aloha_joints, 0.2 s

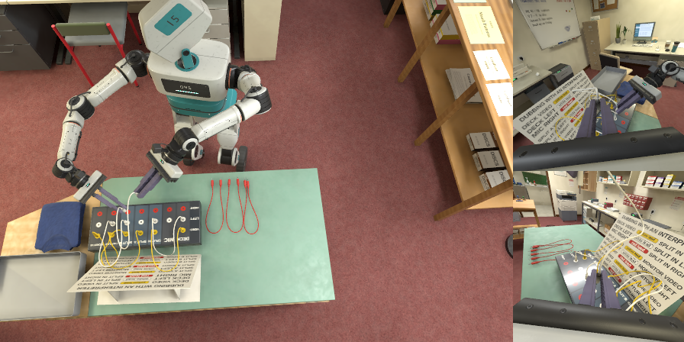R joints 87 38 -73 55 -51 63 -59, 686 -149 201, 35 80 -48, 92 -40 0, 11. L joints 131 20 -113 74 -61 35 11, 658 -29 379, 65 -57 -50, -66 -75 0, 11. Torso joints 356. Base. Camera 962 401 1507, -37 -3 -93, -15 99 2
[2.295, 0.344, -1.979, 1.293, -1.064, 0.616, 0.198, 0.08, 1.518, 0.662, -1.272, 0.956, -0.894, 1.106, -1.022, 0.08, 0.356, 0.000, 0.000, 0.000]

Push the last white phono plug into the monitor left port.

[2.280, 0.267, -2.106, 1.320, -1.168, 0.478, 0.387, 0.00, 1.535, 0.671, -1.278, 0.884, -0.925, 1.084, -0.996, 0.00, 0.356, 0.000, 0.000, 0.000]
